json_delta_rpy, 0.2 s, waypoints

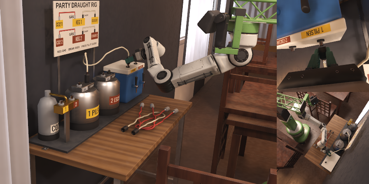R 917 -418 276, 80 -41 -44, 46 89 0, 24. Camera 591 1581 696, 12 -95 -29, -99 -14 6

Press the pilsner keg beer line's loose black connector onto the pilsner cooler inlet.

{"arm": {"position": {"x": -0.4, "y": 0.3, "z": -9.5}, "rotation": {"roll": 0.4, "pitch": 0.2, "yaw": -0.3}, "grip": 0.00}}
